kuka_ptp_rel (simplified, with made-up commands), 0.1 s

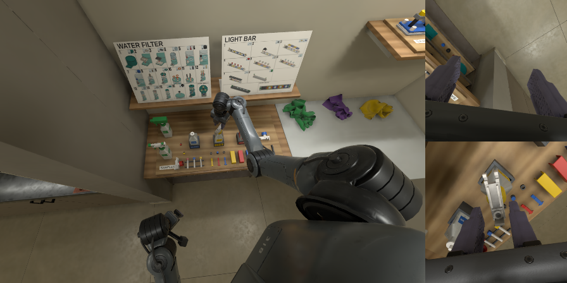R joints 19 7 35 74 -58 -97 -74, 479 -443 1098, 0 -1 -100, -99 -10 0, 36. L joints -10 7 -31 120 3 -107 29, 310 91 1147, 0 0 -100, 0 100 0, 94. Torso joints 774. Base. Head -50 65. Camera 199 -47 1886, 28 -33 -90, -77 -64 0

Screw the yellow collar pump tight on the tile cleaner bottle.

R: PTP_REL {A1 -0.85, A2 1.51, A3 -2.17, A4 -1.69, A5 0.93, A6 2.75, A7 0.77}
L: PTP_REL {A1 -0.02, A2 0.00, A3 -0.05, A4 0.01, A5 0.00, A6 0.01, A7 0.05}
